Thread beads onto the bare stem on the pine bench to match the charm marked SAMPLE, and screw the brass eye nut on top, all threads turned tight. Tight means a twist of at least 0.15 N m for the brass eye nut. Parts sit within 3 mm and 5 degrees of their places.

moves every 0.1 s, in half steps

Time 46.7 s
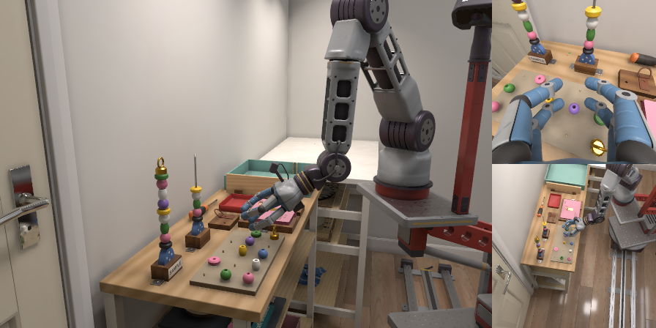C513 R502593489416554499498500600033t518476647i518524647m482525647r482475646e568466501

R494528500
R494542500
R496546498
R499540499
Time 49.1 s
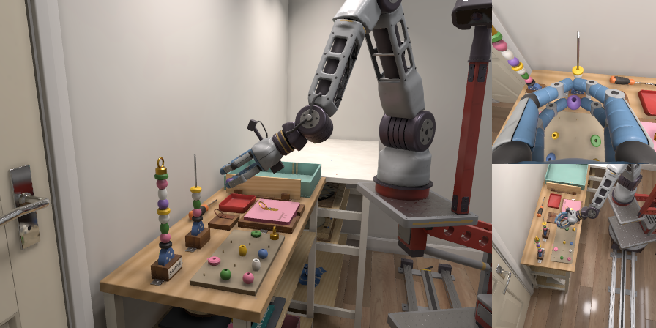C513 R488563492418554517520500598000t518492644i518505643m482517647r482482646e582452515

R454406512500518500500t500495502
R445412514500516500500t500498501i500503501m500492497r500508497
R438418518500516500500t500504499i500496498m500487495r500513495
R431434524500512500500t500506498i500493497m500485494r500514495
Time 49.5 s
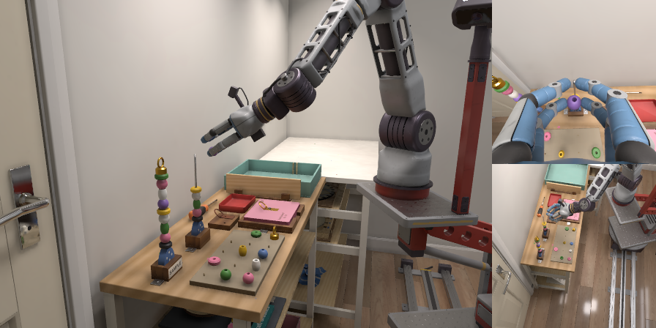C513 R476544495421555527533500595004t518489645i518509644m482517647r482482646e585449520

R429448526501508501500m500485495r500514495
R442468522t500502499
R462484515500502500500t500498501i500501501m500490497r500510497
R483492507t500495502i500506503m500494499r500505499
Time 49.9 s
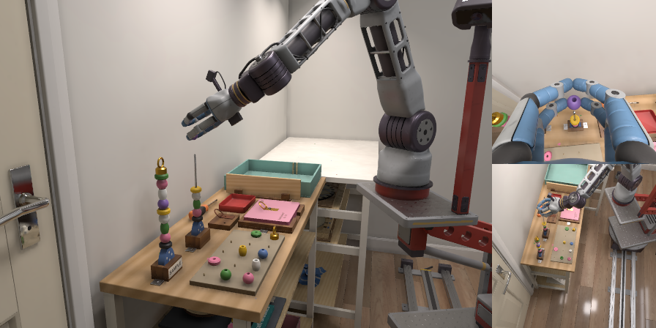C513 R464536499422555530536500593000t518492644i518506643m482517647r482482646e581450522

Rm500494498
R500500500501500501500t500501500i500500499m500489497r500510497
Rt500505498i500493497m500485495r500515495
Rm500485495
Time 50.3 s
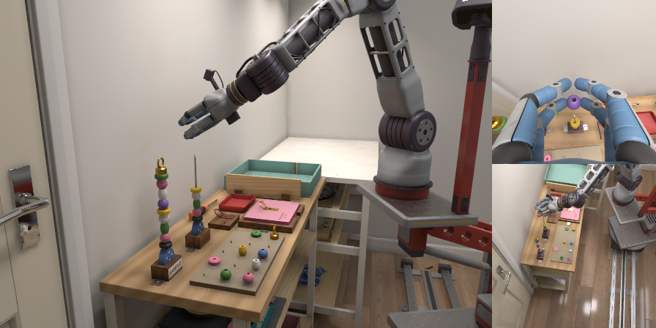C513 R463536500422554531537500593001t518490645i518507643m482517647r482482647e580450522

Rm500486494
R501504499i500498499
R506514498t500496501i500506502m500495498r500506498
R507526496
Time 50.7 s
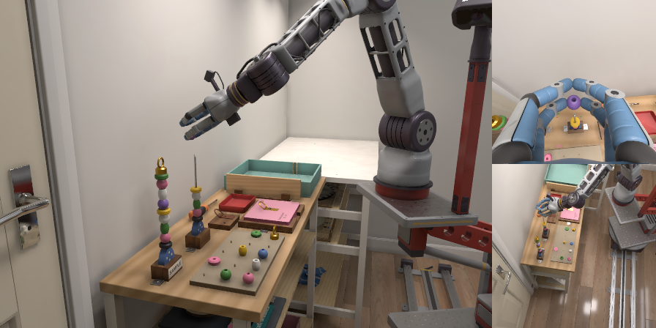C513 R464537499422554531537500593000t518491644i518506643m482517647r482482647e580451521

R510536496t500498501i500503502m500492498r500508498
R510542496t500503498i500496498m500487495r500513495
R507540496t500505498i500493497m500485494r500515494
R501542499
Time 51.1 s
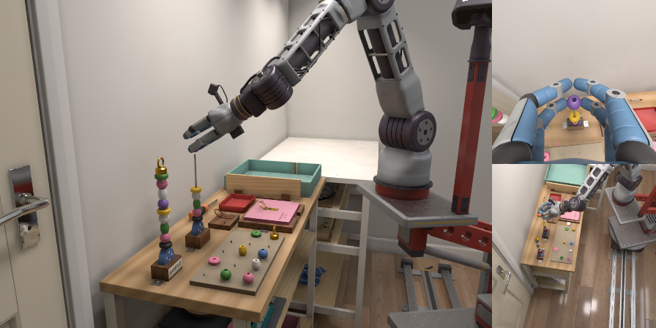C513 R466545499422554531537500593000t518491644i518506643m482517647r482482646e578453519

R500556500m500486495r500514495
R500572500t500499501i500502501m500490497r500510497
R500578500t500496502i500506503m500495499r500505499
R500572500m500494498
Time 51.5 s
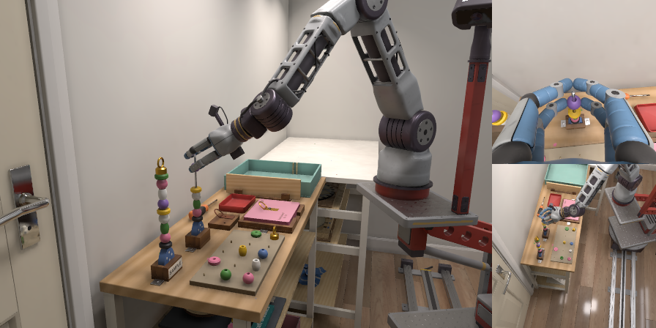C513 R466557499422554531537500593000t518491644i518506643m482517647r482482647e571458515

R500554500t500500499i500499500m500490497r500510497
R500534500t500503498i500495497m500487495r500513495
Rt500499500i500500499m500492497r500508497
R500504500t500490502i500511502m500502499r500499499
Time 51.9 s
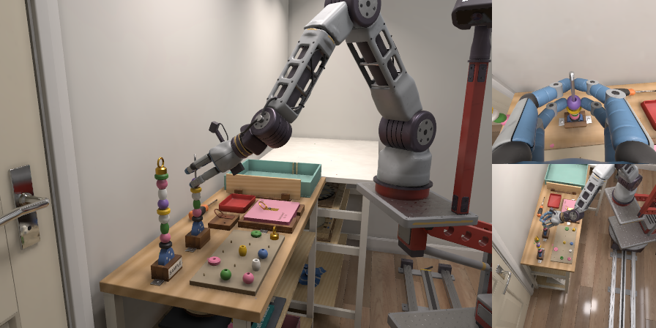C513 R466567499422554531537500593000t518491644i518507643m482517647r482482647e566461512

Rt500484503i500519504m500508500r500493500
Rt500487502i500516503m500509500r500492500
Ri500510501m500508500r500493500
Rm500503500r500497500
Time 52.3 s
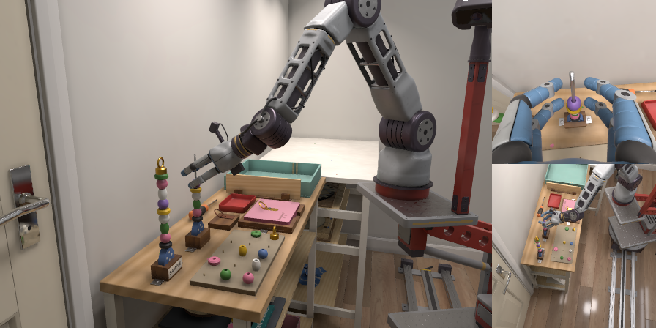C513 R466568499422554531537500593032t518475647i518523647m482524647r482476647e566461512

R503500500
R512500495
R525500489
R544500480
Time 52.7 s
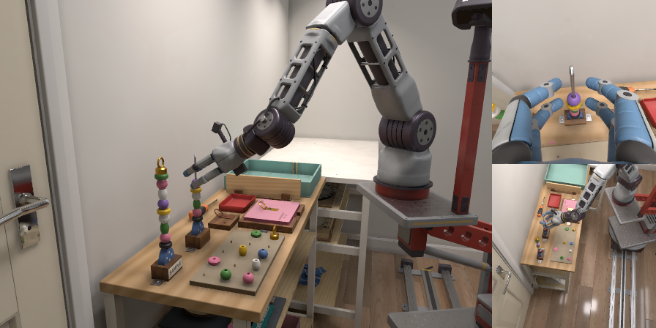C513 R468568498422554531537500593036t518474647i518526647m482526646r482474647e568461512

R560504471500498500500t500502500i500498500m500499500r500502500
R566516457500494500500
R563530444500488500500t500505498i500493498m500493498r500507498
R558540435500484500500t500502500i500499500m500499500r500501500
